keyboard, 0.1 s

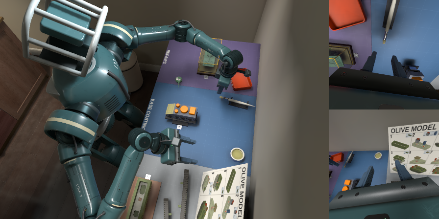R 24 779 271, 77 64 1, 0 1 -100, 60. L 182 935 641, -11 99 4, -36 0 -93, 43. Base. Camera 1849, -8 87 49, 100 9 0

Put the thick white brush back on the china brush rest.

L> a2 r1 z27
